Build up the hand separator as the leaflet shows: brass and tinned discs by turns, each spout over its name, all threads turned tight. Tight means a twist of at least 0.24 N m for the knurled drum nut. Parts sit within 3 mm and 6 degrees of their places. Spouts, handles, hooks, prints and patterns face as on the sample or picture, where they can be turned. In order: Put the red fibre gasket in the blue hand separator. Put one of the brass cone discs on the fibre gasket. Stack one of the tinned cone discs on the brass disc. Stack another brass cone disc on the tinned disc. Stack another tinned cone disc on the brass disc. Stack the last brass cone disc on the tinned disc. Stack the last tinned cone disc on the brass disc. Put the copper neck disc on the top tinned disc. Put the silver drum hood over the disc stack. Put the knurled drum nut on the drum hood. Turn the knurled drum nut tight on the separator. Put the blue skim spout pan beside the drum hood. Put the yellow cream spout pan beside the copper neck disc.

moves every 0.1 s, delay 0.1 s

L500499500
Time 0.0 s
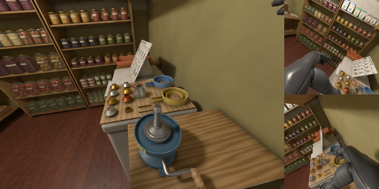C534 R547491290418549528537508593096t515488623i521606624m504606625r487607622l472604602e609502191 L421480277553546571580501440096t515512623i521394624m504394625r487393622l472396602e372520206 E514518

E509504
E532514
R501499501 E566528
E600542
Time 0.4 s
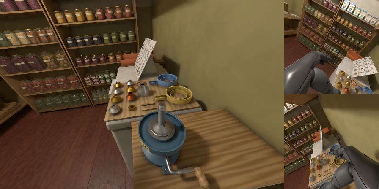C536 R550491287420549533542508590096t515488623i521606624m504606625r487607622l472604602e606502184 L424480281557546568576501435096t515512623i521394624m504394625r487393622l472396602e371520214 E518519

E627553
E641559
E641559
L501500500 E627554
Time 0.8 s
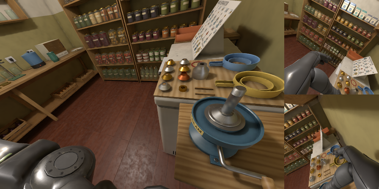C543 R573488256446549568581508558096t515488623i521606624m504606625r487607622l472604602e571499139 L459477313583546532535501406096t515512623i521394624m504394625r487393622l472396602e380517280 E547531

E599542
E562527
hold
hold
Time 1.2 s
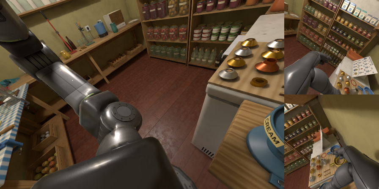C546 R577487225478549584598508521096t515488623i521606624m504606625r487607622l472604602e529498119 L496476323589546495494501400096t515512623i521394624m504394625r487393622l472396602e410516325 E571541

hold
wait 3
E499499
E488497
E466493
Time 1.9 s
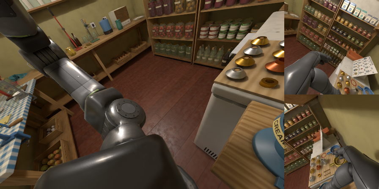C546 R577487224480549585598508518096t515488623i521606624m504606625r487607622l472604602e526498118 L498476323588546493492501400096t515512623i521394624m504394625r487393622l472396602e413516327 E572542

E436488
E405482
E377476
E355471
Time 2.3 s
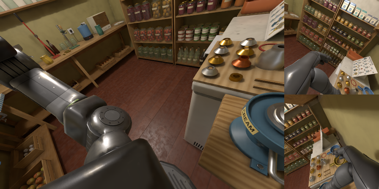C547 R577486241462549578592508539096t515488623i521606624m504606625r487607622l472604602e550498126 L479476320588546513514501401096t515512623i521394624m504394625r487393622l472396602e394516306 E560540

E340469
E333467
E335468
E347470
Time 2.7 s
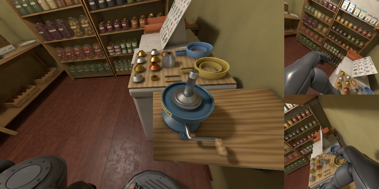C548 R556486284423549541550508586096t515488623i521606624m504606625r487607622l472604602e602498177 L430476290563546562570501428096t515512623i521394624m504394625r487393622l472396602e370516228 E523532

E367474
E392479
E423485
hold
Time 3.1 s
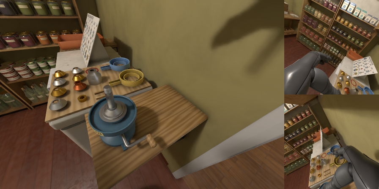C543 R517488306413549492495508600096t515488623i521606624m504606625r487607622l472604602e614500241 L408478242519546587598501478096t515512623i521394624m504394625r487393622l472396602e392518158 E489526

hold
hold
hold
hold
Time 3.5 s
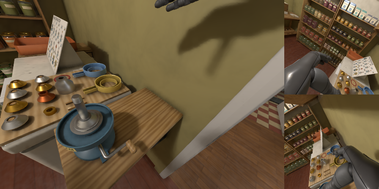C540 R506489308415549480481508598096t515488623i521606624m504606625r487607622l472604602e612501257 L407479229506546589600501492096t515512623i521394624m504394625r487393622l472396602e403519143 E480524

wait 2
B500501499
B499506496
B499514491
B498524484
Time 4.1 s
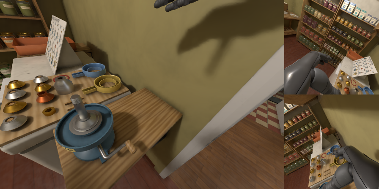C540 R506489308415549479481508598096t515488623i521606624m504606625r487607622l472604602e611501257 L407478229506546588600501493096t515512623i521394624m504394625r487393622l472396602e403519142 E480524

B498534478
B497542472
B497550467
B496556463
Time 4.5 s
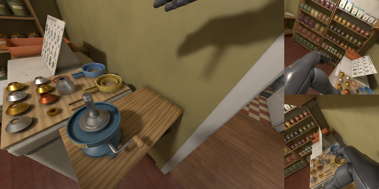C540 R505489308415549479481508598096t515488623i521606624m504606625r487607622l472604602e611500257 L407478228506546589600501493096t515512623i521394624m504394625r487393622l472396602e402519143 E480524

B496561460
B496566456
B496569454
B496572452
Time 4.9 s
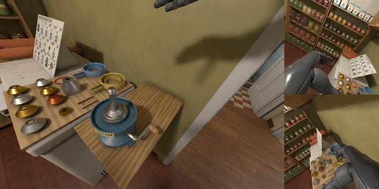C540 R506489308415549479481508598096t515488623i521606624m504606625r487607622l472604602e611501258 L407479228506546589600501493096t515512623i521394624m504394625r487393622l472396602e403519143 E480524

B497571453
B497572452
B497569454
B496566456
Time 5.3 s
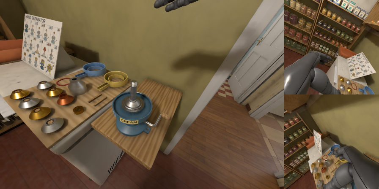C540 R506489308415549480481508598096t515488623i521606624m504606625r487607622l472604602e612501258 L407479228506546589600501493096t515512623i521394624m504394625r487393622l472396602e404519143 E480524

B496561460
B496557463
B497551466
B497542471
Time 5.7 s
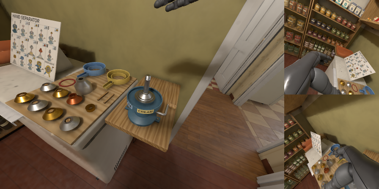C540 R506489308415549480481508598096t515488623i521606624m504606625r487607622l472604602e612501258 L407479228506546589600501493096t515512623i521394624m504394625r487393622l472396602e404519143 E480524

B498533478
B498525484
L503498502 B499515490
B499507495
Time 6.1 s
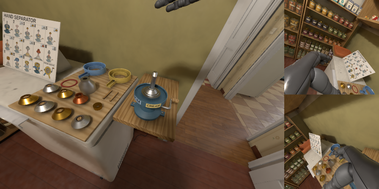C540 R506489308415549480481508598096t515488623i521606624m504606625r487607622l472604602e612501257 L408479229506546589600501493096t515512623i521394624m504394625r487393622l472396602e404518143 E480524

B501506496
B502512492
B504522485
B505532479
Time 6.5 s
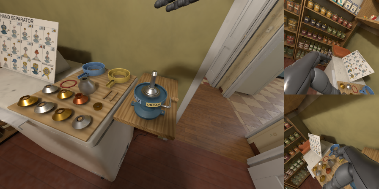C540 R506489308415549479481508598096t515488623i521606624m504606625r487607622l472604602e610501257 L407478229506546588600502493096t515512623i521394624m504394625r487393622l472396602e402519143 E480524

B507541473
B509549468
B511556463
B512560460
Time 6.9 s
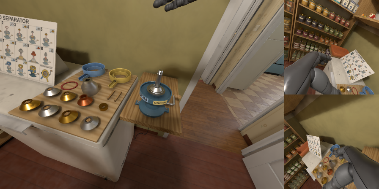C540 R505489308415549479481508598096t515488623i521606624m504606625r487607622l472604602e611501258 L407478228506546589600501493096t515512623i521394624m504394625r487393622l472396602e403519143 E480524

B513565457
B513567455
B514570453
B514571453
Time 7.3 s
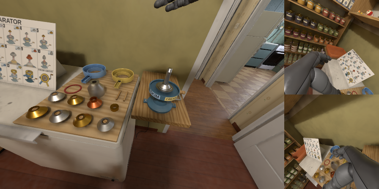C540 R506489308415549479481508598096t515488623i521606624m504606625r487607622l472604602e611501258 L407478229506546589600501493096t515512623i521394624m504394625r487393622l472396602e403519143 E480524

B514569454
B514567455
B513564457
B511558462
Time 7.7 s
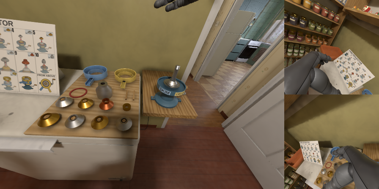C540 R506489308415549480481508598096t515488623i521606624m504606625r487607622l472604602e612501258 L407479228506546589600501493096t515512623i521394624m504394625r487393622l472396602e404519143 E480524

B510553465
B509546469
B507538475
B505530480
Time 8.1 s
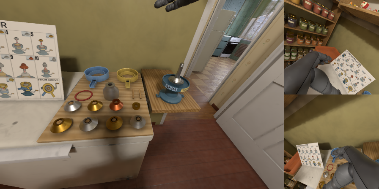C540 R506489308415549480481508598096t515488623i521606624m504606625r487607622l472604602e612501258 L407479229506546589600501493096t515512623i521394624m504394625r487393622l472396602e404519143 E480524

B503521486
B502511493
hold
hold
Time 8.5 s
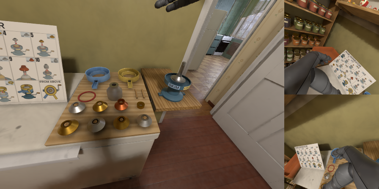C540 R506489308415549480481508598096t515488623i521606624m504606625r487607622l472604602e613501258 L407479229506546589600501493096t515512623i521394624m504394625r487393622l472396602e405518143 E480524

hold
hold
hold
hold
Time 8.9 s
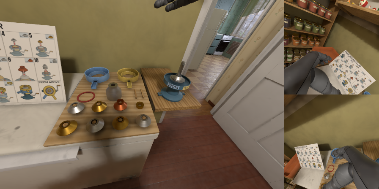C540 R506489308415549479481508598096t515488623i521606624m504606625r487607622l472604602e611501258 L407478229506546588600501493096t515512623i521394624m504394625r487393622l472396602e403519143 E480524

hold
hold
hold
Ri499500500m500493500r500499500
Ri497500500m500467494r500480501l501492504
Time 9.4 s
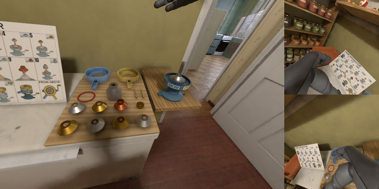C540 R506489308415549479481508598096t515488623i521606624m504606625r487607622l472604602e612501258 L407479229506546589600501493096t515512623i521394624m504394625r487393622l472396602e403519143 E480524

Ri495500500m501444473r501448487l503463506
Ri495500500m502449457r502437457l507439486
Rm501472460r502457447l506446460
Rm501492478r502485460l505473455
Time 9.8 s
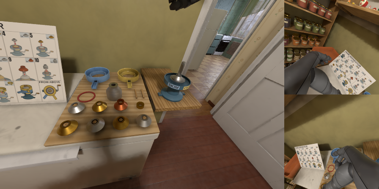C540 R506489308415549479481508598073t515488623i516605624m505547592r489545595l476552601e612501258 L407479229506546589600501493096t515512623i521394624m504394625r487393622l472396602e403519143 E480524

Rm501498493r501499486l501496473
Rm500499494r500500498l500500491
Rr500500498
Rm500500497r500501497l500500498
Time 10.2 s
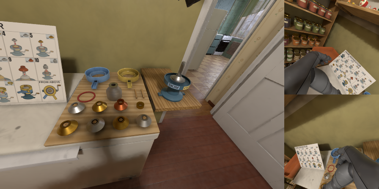C540 R506489308415549479481508598072t515488623i515605624m506544576r490540569l479539563e612501258 L407479229506546589600501493096t515512623i521394624m504394625r487393622l472396602e403519143 E480524

Rr500500498
Rr500500499l500500498
R501500501r500500499l500500498
R505500502500501500500
R511501503500503500500
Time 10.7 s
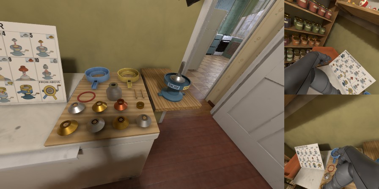C540 R506489308415549480481508598072t515488623i515605624m506544574r490540566l478539560e612501258 L407479229506546589600501493096t515512623i521394624m504394625r487393622l472396602e403519143 E480524

R517501505500504501500
R523503506500505501500
R529505508499506501500e515514490
R533507508499507502500e516516488
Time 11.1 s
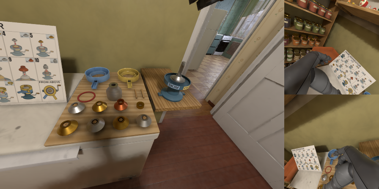C540 R513490310414548484486508599072t515488623i515605624m506544574r490540566l478539560e615504256 L407479229506546589600501493096t515512623i521394624m504394625r487393622l472396602e403519143 E480524

R536509509498508502500e518520488
R538512509498508503500e520525490
R539515509497508503500e520529492
R539519509496508503500e520533493
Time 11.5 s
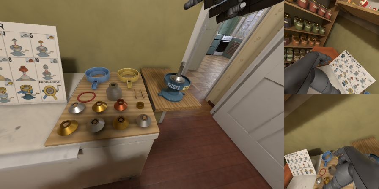C540 R527494314411545492496510599072t515488623i515605624m506544574r490540566l478539560e622512252 L407479229506546589600501493096t515512623i521394624m504394625r487393622l472396602e403519143 E480524

R536523508495507503500e518536496
R532526508495506503500e517538500
R526529507495504503500e515539504
R519531507495502502500
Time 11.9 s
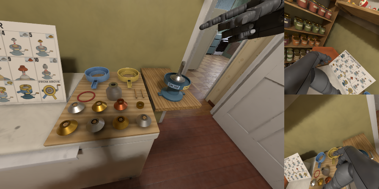C540 R542504317408539498505517598072t515488623i515605624m506544574r490540566l478539560e631530251 L407479229506546589600501493096t515512623i521394624m504394625r487393622l472396602e403519143 E480524

R510533506494501501500
R501533506494499501500
R493532504495498500500e500536524
R485531502496496498500e496534531
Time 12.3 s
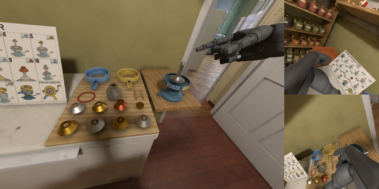C540 R544516319407537495504524597072t515488623i515605624m506544574r490540566l478539560e633541255 L407479229506546589600501493096t515512623i521394624m504394625r487393622l472396602e403519143 E480524

R478529500498495496500e492527534
R472526498499494495500e489522535
R467523495500493494500e485518540
R463519492501492492500e483509539
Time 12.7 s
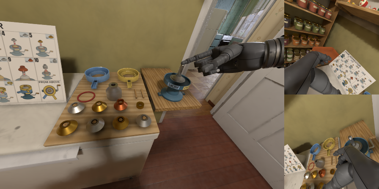C540 R535527318410541488499526597072t515488623i515605624m506544574r490540566l478539560e630552267 L407479229506546589600501493096t515512623i521394624m504394625r487393622l472396602e403519143 E480524

R462517491503492490500e481501537
R462514489504493490500e479496535
R464513487506494489500e477491533
R467510487507495489500e478487529
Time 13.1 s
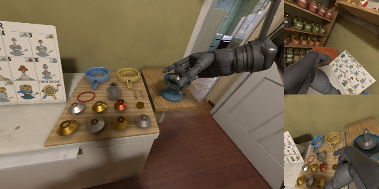C540 R521534314417553481492523597072t515488623i515605624m506544574r490540566l478539560e623554281 L407478228506546588600501493096t515512623i521394624m504394625r487393622l472396602e403519143 E480524

R470509487508495488500e479482525
R473508487508496489500e478480522
R476508487508497489500e481479518
R480507489508498490500e483479514
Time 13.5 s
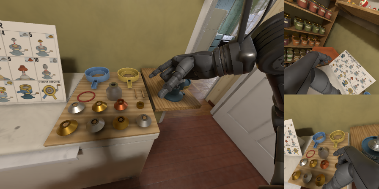C540 R509538308429568483489513599072t515488623i515605624m506544574r490540566l478539560e613546293 L407478228506546588600501493096t515512623i521394624m504394625r487393622l472396602e404518143 E480524

R484505491508498491500e484480511
R487504492508499492500e486483510
R489504493507499494500e488486508
R492503495505499495500e491488504
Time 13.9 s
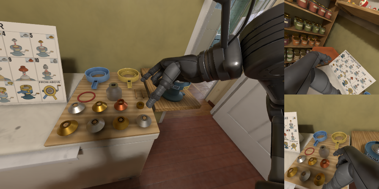C540 R504541306437577489488505599072t515488623i515605624m506544574r490540566l478539560e608540297 L407479229506546588600501493096t515512623i521394624m504394625r487393622l472396602e403519143 E480524

R495502497504500496500e493489502
R497500498503500497500e495491501
hold
hold
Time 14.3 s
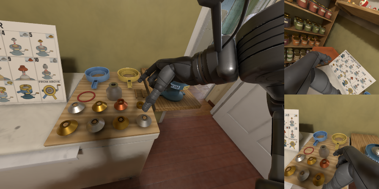C540 R503542304441580493488500599072t515488623i515605624m506544574r490540566l478539560e605536298 L407478228506546588600501493096t515512623i521394624m504394625r487393622l472396602e404519143 E480524

hold
hold
hold
hold
R501499500
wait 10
R493502504500499500500t500502501i500493502
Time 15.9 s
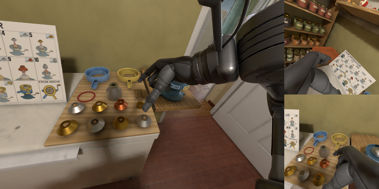C540 R503542305441580493488500599072t515488623i515605624m506544574r490540566l478539560e605536298 L407478228506546588600501493096t515512623i521394624m504394625r487393622l472396602e404519143 E480524

R484505508500498500500t500505502
R471510516500497499500
R461514521501496498500t500505501
R452517526501495498500i500498501
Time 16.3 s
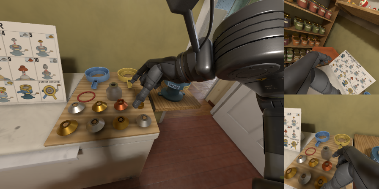C540 R495544309442581491485500599064t515493624i515599626m506544574r490540566l478539560e601536301 L407478228506546589600501493096t515512623i521394624m504394625r487393622l472396602e403519143 E480524

R449519527501494499500t500505501i500494501m500500497r500500498l501501498
R447519528501494499500t500501500i500499500m500500499r499500500l501500500
R448519528501494499500t500505501i500496500m500500498r500500499l500500499e456505518
R448519528501494498500i500498500m500500497r500500497l500500497
